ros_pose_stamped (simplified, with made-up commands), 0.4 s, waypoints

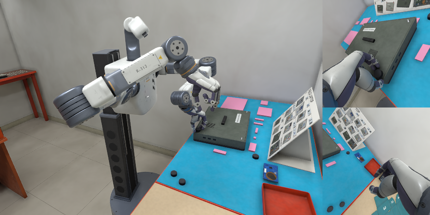R 461 -340 336, 0 0 -100, 98 18 0, 15, tips 15 25 125, 15 68 125, 6 43 74, -10 41 66, -22 39 60. L 394 -30 70, 0 0 -100, -64 -77 0, 36, tips 15 -21 124, 24 -72 125, 6 -72 125, -10 -40 66, -21 -39 59. Base. Camera 520 -978 628, -30 86 -41, 95 30 -5
right_pose: {position: {x: 0.4606, y: -0.3399, z: 0.3363}, orientation: {x: -0.641, y: -0.767, z: 0.000, w: 0.000}}
right_gripper: {position: 0.0153}
right_thumb: {thumb_x: 0.0146, thumb_y: 0.0253, thumb_z: 0.1247}
right_index: {index_x: 0.0154, index_y: 0.0680, index_z: 0.1253}
right_middle: {middle_x: 0.0063, middle_y: 0.0431, middle_z: 0.0743}
right_ring: {ring_x: -0.0098, ring_y: 0.0405, ring_z: 0.0664}
right_little: {little_x: -0.0216, little_y: 0.0390, little_z: 0.0600}
left_pose: {position: {x: 0.3944, y: -0.0302, z: 0.0700}, orientation: {x: 0.940, y: -0.341, z: 0.001, w: 0.001}}
left_gripper: {position: 0.0356}
left_thumb: {thumb_x: 0.0150, thumb_y: -0.0213, thumb_z: 0.1242}
left_index: {index_x: 0.0239, index_y: -0.0721, index_z: 0.1252}
left_middle: {middle_x: 0.0061, middle_y: -0.0717, middle_z: 0.1247}
left_ring: {ring_x: -0.0098, ring_y: -0.0401, ring_z: 0.0658}
left_little: {little_x: -0.0209, little_y: -0.0393, little_z: 0.0594}
base: {forward: 0.0000, left: 0.0000, turn_left: 0.000}

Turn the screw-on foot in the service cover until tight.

right_pose: {position: {x: 0.4608, y: -0.3401, z: 0.3371}, orientation: {x: -0.641, y: -0.767, z: 0.000, w: 0.000}}
right_thumb: {thumb_x: 0.0147, thumb_y: 0.0258, thumb_z: 0.1248}
right_index: {index_x: 0.0150, index_y: 0.0677, index_z: 0.1255}
right_middle: {middle_x: 0.0063, middle_y: 0.0432, middle_z: 0.0745}
right_ring: {ring_x: -0.0098, ring_y: 0.0406, ring_z: 0.0665}
right_little: {little_x: -0.0214, little_y: 0.0390, little_z: 0.0595}
left_pose: {position: {x: 0.3955, y: -0.0293, z: 0.0690}, orientation: {x: 0.940, y: -0.341, z: 0.001, w: 0.001}}
left_gripper: {position: 0.0340}
left_thumb: {thumb_x: 0.0149, thumb_y: -0.0238, thumb_z: 0.1242}
left_index: {index_x: 0.0239, index_y: -0.0696, index_z: 0.1252}
left_middle: {middle_x: 0.0061, middle_y: -0.0698, middle_z: 0.1247}
left_ring: {ring_x: -0.0099, ring_y: -0.0401, ring_z: 0.0658}
left_little: {little_x: -0.0214, little_y: -0.0393, little_z: 0.0589}
base: {forward: 0.0000, left: 0.0000, turn_left: 0.001}
